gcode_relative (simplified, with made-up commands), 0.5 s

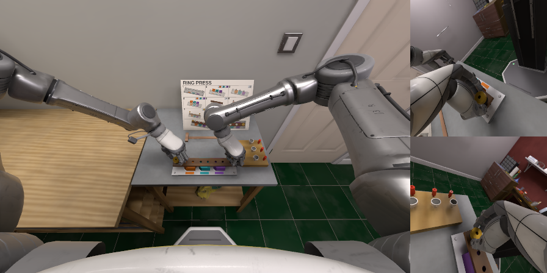R 448 -121 78, 1 0 -100, -72 -69 0, 24, tips 15 30 134, 26 71 135, 7 69 136, -11 44 71. L 448 130 77, 0 -1 -100, 42 91 0, 35, tips 14 -25 134, 26 -76 135, 7 -76 135, -11 -44 71. Base. Head 0 50. Camera 134 1 610, 64 0 -77, 0 -100 0

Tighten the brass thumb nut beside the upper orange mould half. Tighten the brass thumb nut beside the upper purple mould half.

T1 G91 G1 X0.1 Y0.5 Z0.9 A0.4 B0.2 C-59.5 S4.7
T1 M100 (thumb) 1.6 21.7 -7.2
T1 M100 (index) -0.9 -7.1 -3.0
T1 M100 (middle) -0.9 -5.5 -3.8
T1 M100 (ring) 0.0 0.2 -3.7
T2 G91 G1 X0.0 Y0.0 Z0.0 A0.0 B0.0 C0.0 S34.9
